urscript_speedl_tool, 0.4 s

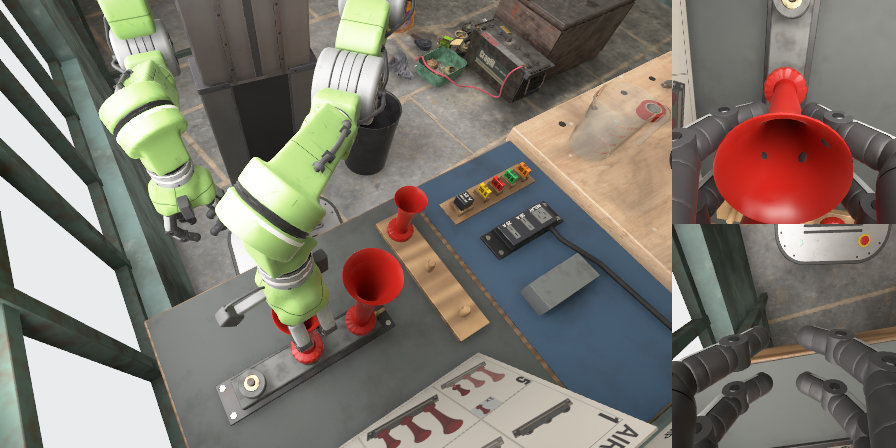R -222 594 341, 0 100 0, 93 0 36, 17, tips 18 -17 146, 18 17 146, -18 16 146, -18 -16 146. L -37 536 156, 5 99 -10, -56 11 82, 20, tips 19 18 145, 18 -18 145, -18 -19 146, -18 18 145. Base. Camera 715, 2 86 50, 100 -3 0

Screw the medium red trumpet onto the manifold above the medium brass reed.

speedl(in_tool([0.000, 0.000, 0.000, 0.00, 0.00, 0.00]), a=5) # right
rq_move(220) # right
set_thumb([0.000, 0.000, 0.000]) # right
set_index([0.000, 0.000, 0.000]) # right
set_middle([0.000, 0.000, 0.000]) # right
set_ring([0.000, 0.000, 0.000]) # right
speedl(in_tool([0.003, -0.027, 0.008, -0.08, -0.01, 0.00]), a=5) # left
rq_move(243) # left
set_thumb([0.000, 0.000, 0.000]) # left
set_index([0.000, 0.000, 0.002]) # left
set_middle([0.000, 0.000, 0.000]) # left
set_ring([0.000, 0.000, 0.000]) # left
set_base([0.000, 0.000, 0.000])
